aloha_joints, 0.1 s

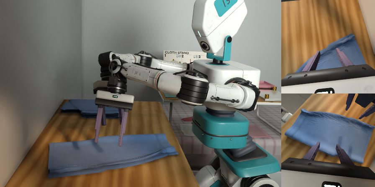R joints 100 8 -89 64 -66 81 -56, 513 69 875, -9 37 -93, 93 37 6, 70. L joints 104 37 -94 89 80 -105 132, 544 282 873, 16 35 -92, 98 -13 12, 70. Torso joints 198. Base. Camera 607 1384 1288, -15 -96 -22, -99 14 4
[1.813, 0.650, -1.640, 1.548, 1.398, -1.827, 2.295, 0.54, 1.744, 0.135, -1.549, 1.111, -1.153, 1.421, -0.985, 0.55, 0.198, 0.000, 0.000, 0.000]

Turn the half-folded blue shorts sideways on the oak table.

[1.854, 0.597, -1.722, 1.493, 1.477, -1.828, 2.358, 0.54, 1.731, 0.151, -1.556, 1.105, -1.152, 1.384, -0.907, 0.55, 0.198, 0.000, 0.000, 0.000]
